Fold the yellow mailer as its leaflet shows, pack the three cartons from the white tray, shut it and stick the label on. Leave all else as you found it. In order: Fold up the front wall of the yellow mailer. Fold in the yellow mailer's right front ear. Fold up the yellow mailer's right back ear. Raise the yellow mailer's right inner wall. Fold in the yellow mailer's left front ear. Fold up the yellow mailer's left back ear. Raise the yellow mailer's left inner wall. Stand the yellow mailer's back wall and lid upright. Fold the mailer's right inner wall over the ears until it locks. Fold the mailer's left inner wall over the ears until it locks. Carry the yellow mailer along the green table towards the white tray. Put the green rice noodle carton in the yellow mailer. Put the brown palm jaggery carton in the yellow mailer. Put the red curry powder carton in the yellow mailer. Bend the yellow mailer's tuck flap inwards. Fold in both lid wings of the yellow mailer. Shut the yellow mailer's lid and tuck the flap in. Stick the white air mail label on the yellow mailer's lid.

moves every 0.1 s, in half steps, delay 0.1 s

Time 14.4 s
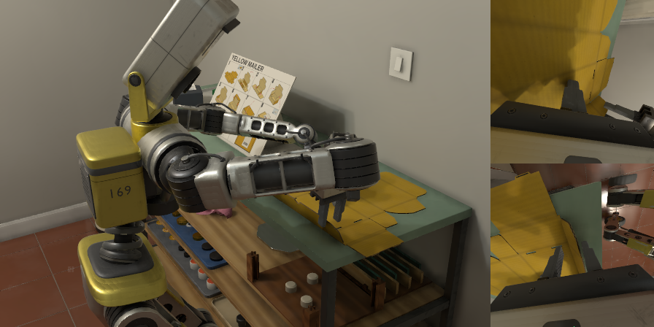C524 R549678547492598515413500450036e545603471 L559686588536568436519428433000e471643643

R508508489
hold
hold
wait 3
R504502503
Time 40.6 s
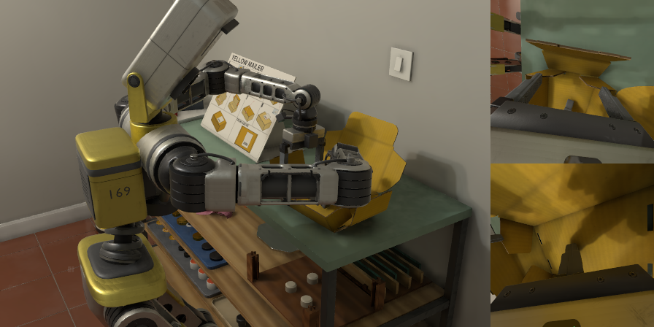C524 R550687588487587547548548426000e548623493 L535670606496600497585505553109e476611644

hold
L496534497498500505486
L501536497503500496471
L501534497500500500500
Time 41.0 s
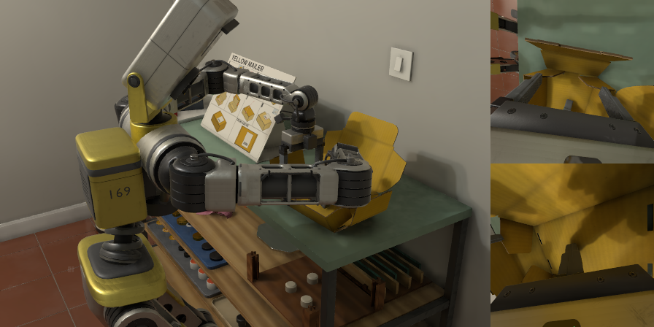C524 R550687588487587547548548426000e548623493 L535671606500600499584501554109e475610644

L502532495498500505485
L501534493498500505500
L501530493
L500532496
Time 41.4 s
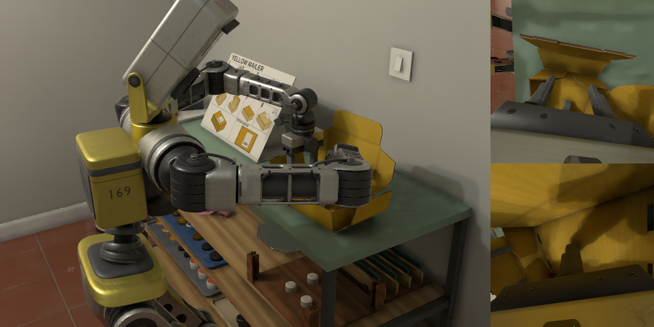C524 R550687588486587547548548426000e548623493 L536672605501600500584499554064e476611644

hold
hold
R503500501
R504476498
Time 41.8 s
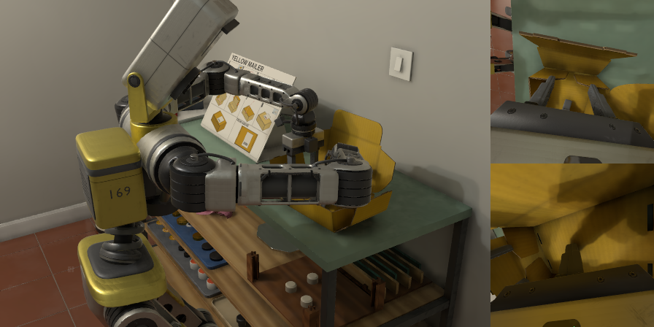C524 R550687588486587547548548426000e548623493 L536672605501600500584499554064e476611644

R516440483500502496500
R533410462504504489500
R542404449504506480500
R549412445505508473500e492444433
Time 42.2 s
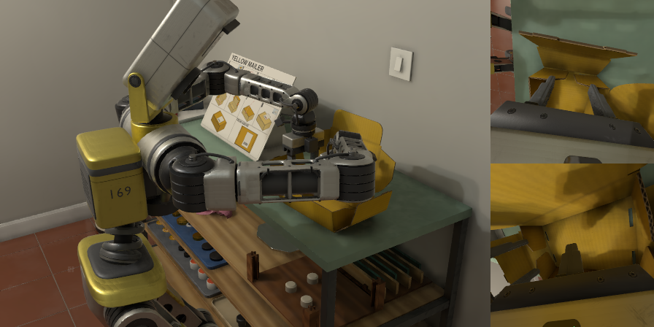C524 R553675584491587548549546426000e549616487 L536672605501600500584499554064e476611644

R563434437506508471500e487456426
R577454430507508472500e484476425
R584466425507508472500e481492423
R584474425506508471500e478498426
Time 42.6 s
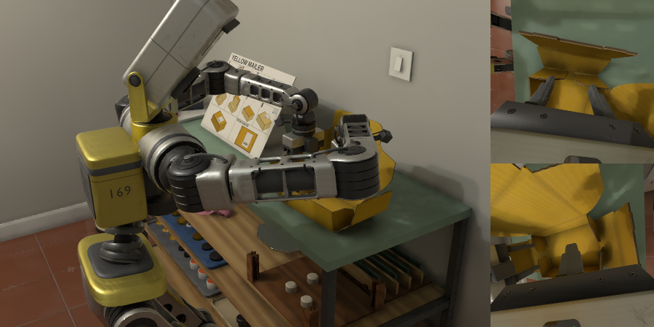C524 R566659569512585552553539425000e546607471 L536672605501600500584499554064e476611644

R579490420506508471500
R572512423507508472500
R543554455503506479500
R509584496502504486510
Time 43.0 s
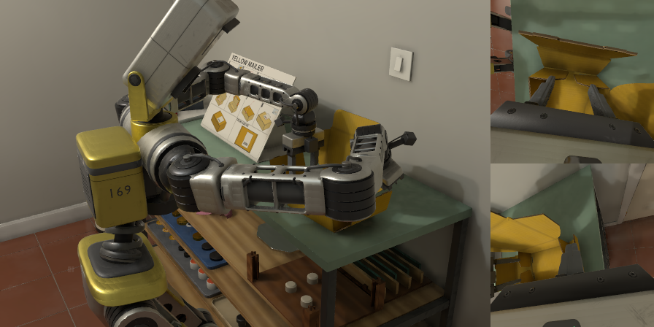C524 R583657552534577555556531423000e540609454 L536672605501600500584499554064e476610644

R483566526505502496507
R472526540505500502516
R474502539496500497500
R477494535488500493524 L497532499499500503492
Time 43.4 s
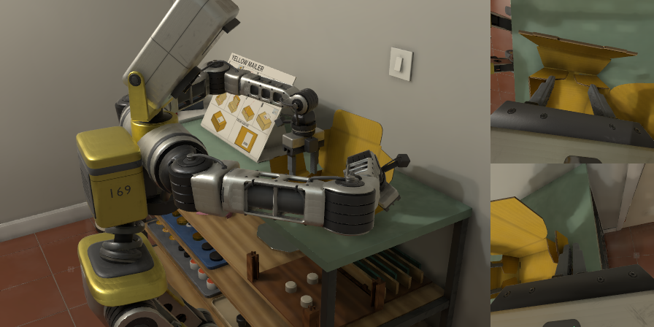C524 R581668555539573556556530423018e541615456 L536672605501600500584499554064e476610644

R476492538e515486540 L498532496499498503500
R475498541502500504506e511492532 L500532496501496502489
R473510542508500507500 L502532495501494502500
R472522540510500506496 L502530495498496501500
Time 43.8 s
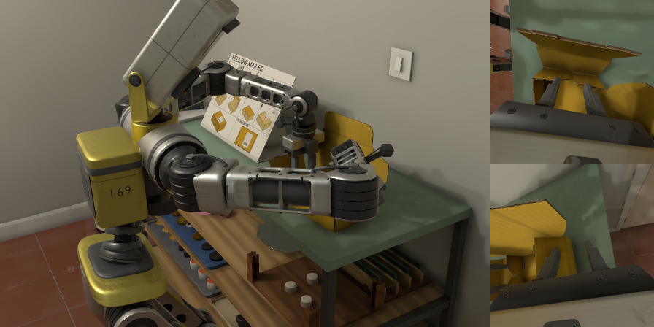C524 R576667563540574553557525422048e544613463 L537674605501600501583499555044e476611643

R478528533507500505500 L500532496498498501500
R486528522501500502495
R489532519493500495500 L497532499
R490538516487500491500
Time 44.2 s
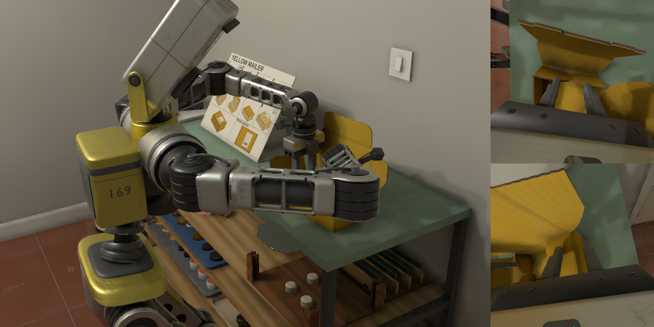C524 R571671569539573557556531423038e546616468 L537674604503600501582497557044e477611643

R495528509488500494500
hold
R501510502496498502497
R501510502498498501496
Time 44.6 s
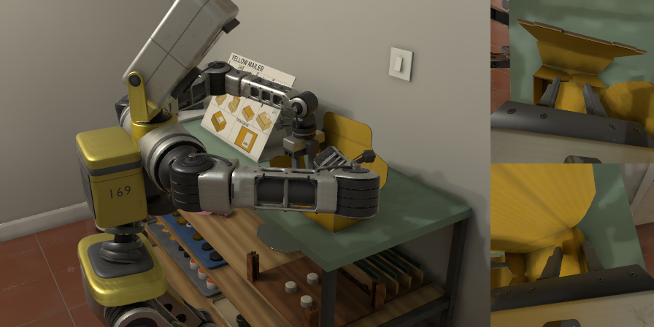C524 R569675571543574552557523421039e547617473 L537674604503600501582497557044e477611643

hold
hold
R499522503486500493500
R497534504475500485500
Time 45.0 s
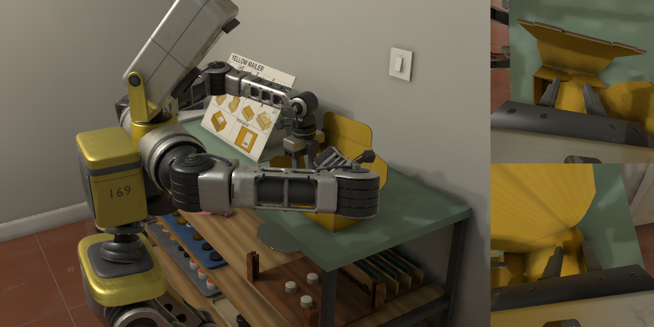C524 R569675571543574552557522421036e547617473 L537674604503600501582497557044e477611643

R499536503474500483500
R501534502479500488490
R504526498487498495490
R503516496496498502471
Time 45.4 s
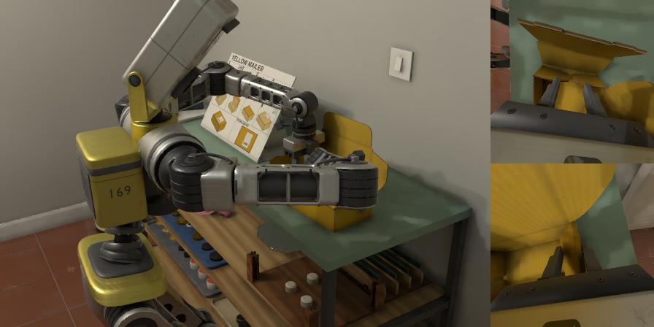C524 R570680571553576538558501418029e548617481 L537674604503600501582497558044e477611643

R505508493
R505500496
R505500496
hold
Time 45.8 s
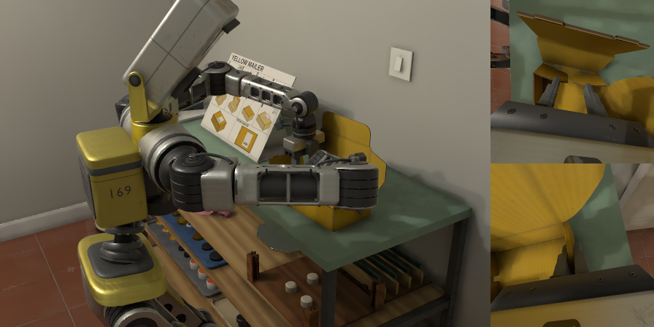C524 R570681570552576538559501419009e548617480 L537674604503600501582497557046e477611643

hold
hold
hold
hold
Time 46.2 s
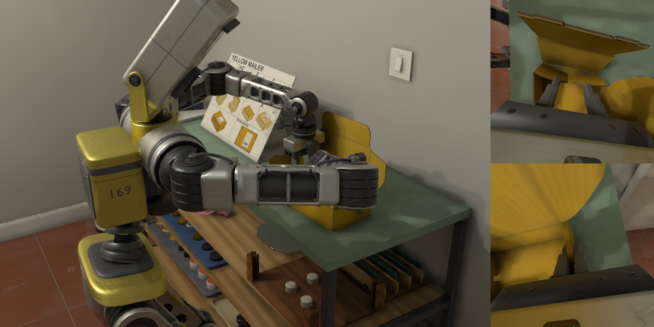C524 R570681570552576538559500419009e548617480 L537674604503600501582497557046e477611643

hold
hold
R503508501500500500507
R502516504
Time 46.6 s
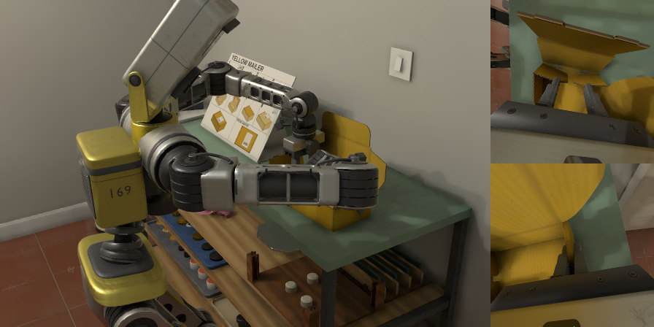C524 R570681570552576538559500419008e548617480 L537674604503600501582497557046e477611643

R502528504
R501542502
R501554502497500504507
R500556500 L498528501
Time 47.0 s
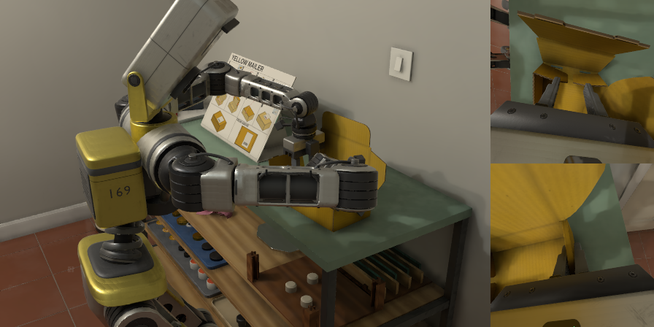C524 R570683570554575538558500419010e548619481 L537674604503600501582497557046e477611643

R501552502 L501506502
L502478504501504502497
L494448512509520496500
L484426523519540489497
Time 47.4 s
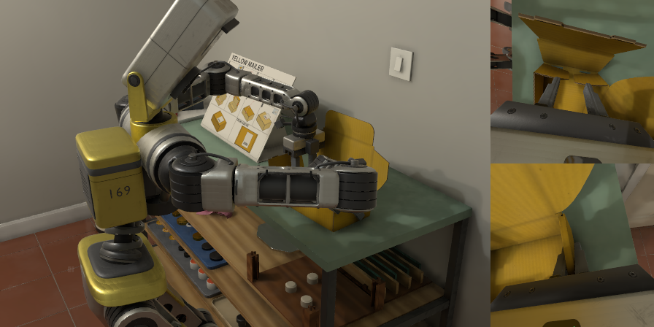C524 R570685570551578537558500419010e548620481 L537672604502600501583498556043e477610643

R504542503503500496507 L480430543532564483500
L482442560541580478497
L483464575546588476500
L482488584546590476497
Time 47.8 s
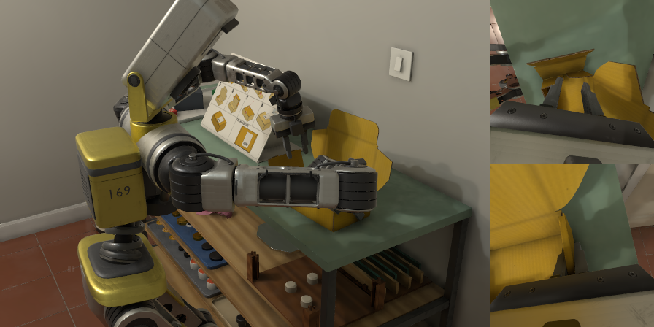C524 R570685570551578537558500419009e548620481 L532657612520596519597478513037e467601649

L479514581546590476500e381518552
Re500516509 L480534565544586477497
L494556529535570481500
L513570498526550485500
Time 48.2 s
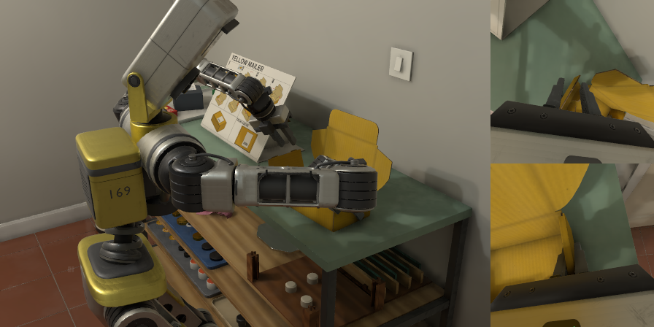C524 R570685570551578537558500419009e548619482 L527658628554580525575468442031e443605660

L529554473511528490500
L535528461
L530508466504500505500
L524498475511498508511
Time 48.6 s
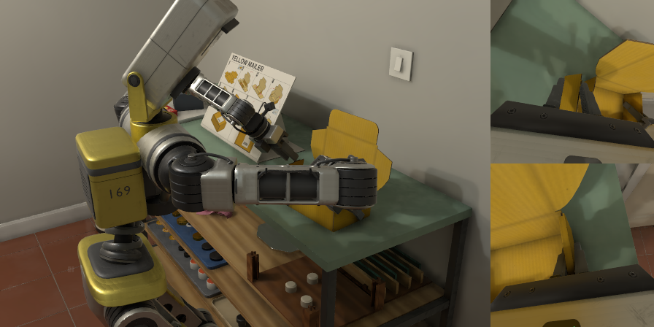C524 R570685570551578537558500419009e548618482 L531667624566573519556470422031e443611660

L527496474
L532500465496500500516
L535514461491500495500
L535524461490500494497
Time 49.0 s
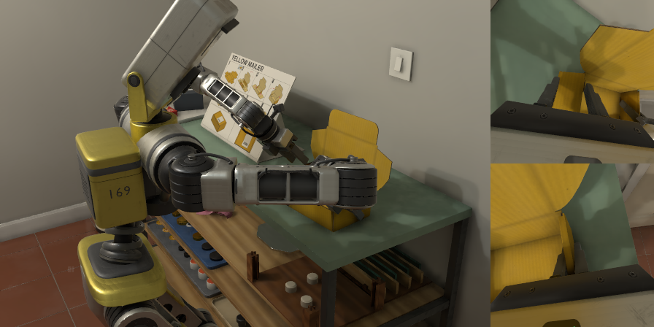C524 R570685570551578537558500419009e548618482 L536666616564574522557475422048e454610657

L526528472
L519528484498500501497
L517538485505500506500
L519552484510502511497
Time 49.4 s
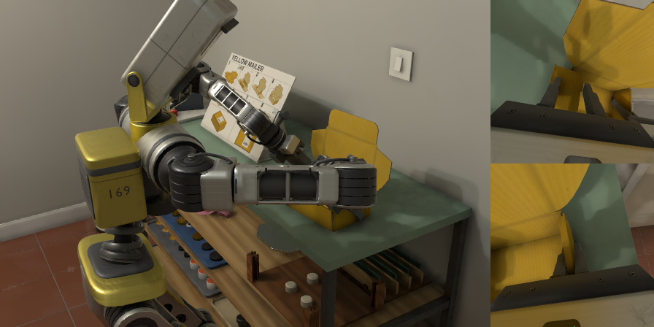C524 R570685570551578537558500419009e548618482 L540669610566572520556470423043e461612654

L515554489505502511500
hold
L508548498
hold
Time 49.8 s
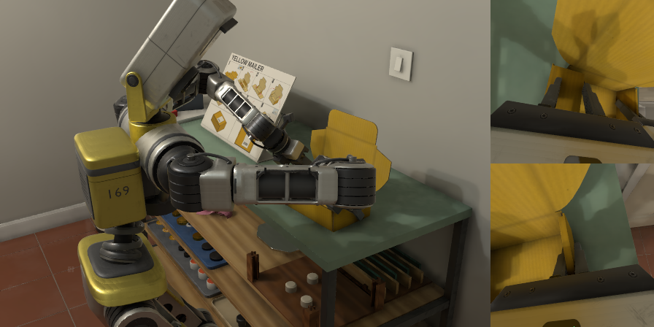C524 R570685570551578537558500419010e548618482 L542670608564572528558479421040e468612650

R506508504499500503500 L508508503499500503500
hold
hold
hold
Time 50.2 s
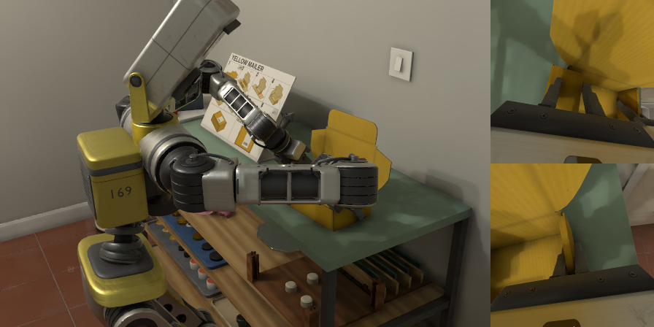C524 R571685570549579536558500419010e548618482 L543670608563572529558482421040e469611649

hold
L500510500
L500506500495502498500
L497482504481502487500
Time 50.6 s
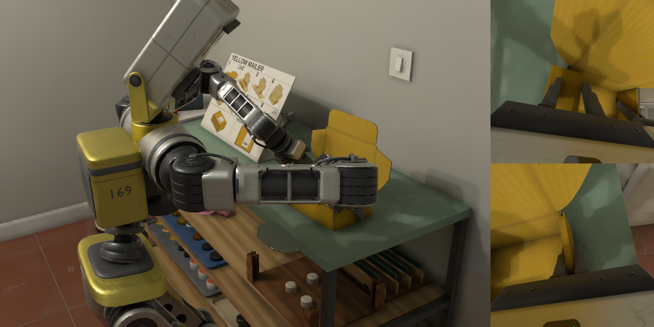C524 R571685570549579536558500419009e548618482 L543670609563572529558481421040e468611650

L491458509469502477490
L483466519
L480490527497500499500
L481502529512500512500
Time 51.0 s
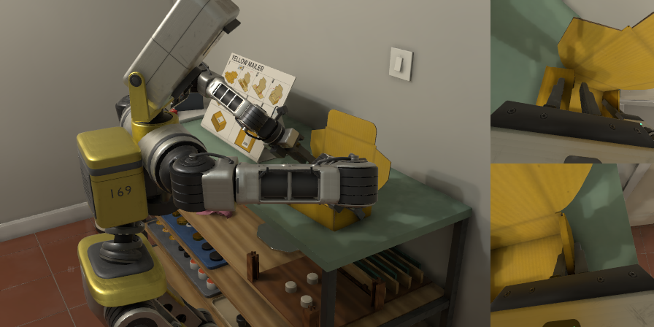C524 R570685570549579536559500419009e548618482 L541664611571568518554463424030e457612656

L481506529519500516525
L485510525507500505500
L489514519490500494519
L494516510480500485500
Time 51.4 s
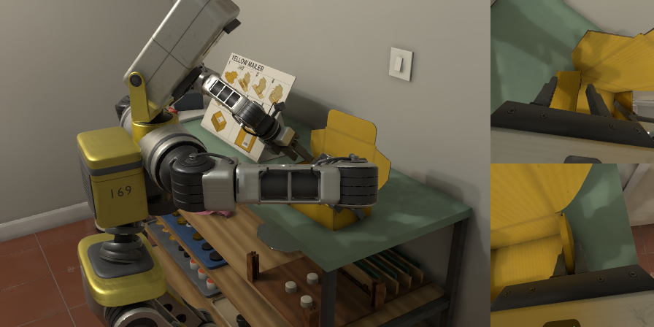C524 R570685570549579536559501419009e548618482 L537664616566571523556473422055e454610657

L500514500478500482500
L502510499486500489500
hold
L502502499
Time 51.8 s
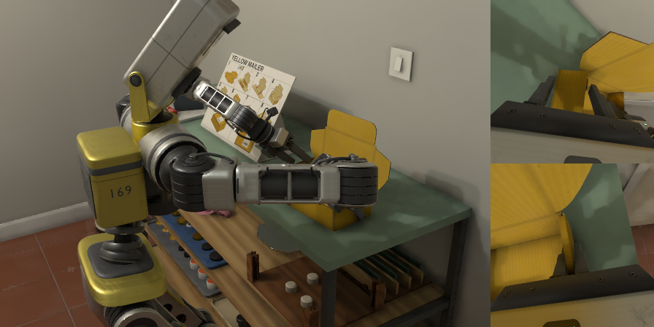C524 R570685570549579536559500419009e548618482 L536667618573567514553457427066e446615660

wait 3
L500502500
hold
hold
L499478498497502504500
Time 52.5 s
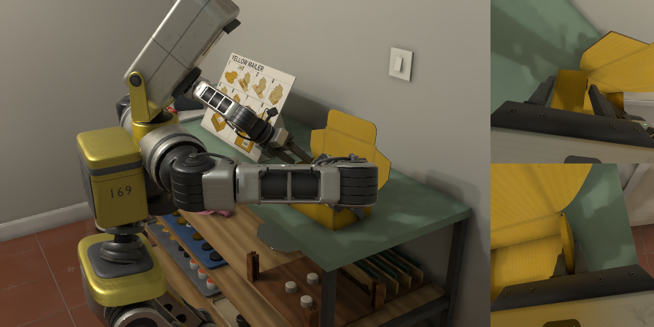C524 R571685570549579536559500419009e548618482 L536667617573567514553457427066e446616660

L496458502496504506486
L484468521498502505500
L472498540e447492510
L478530533495500498500
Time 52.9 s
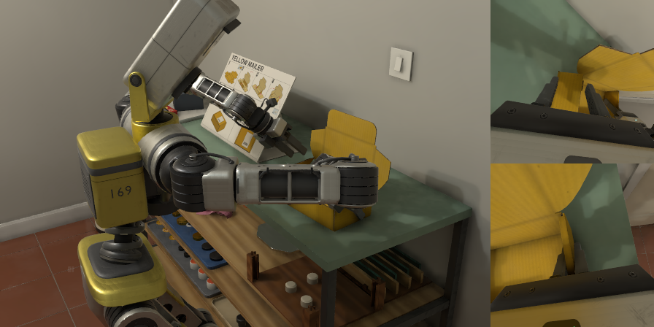C524 R571685570549579536559501419009e548618482 L533661620571569512553458427052e442612661

L493550512490500494500
L508550489487500491500
L519538475486500489500
L525526468489500492500
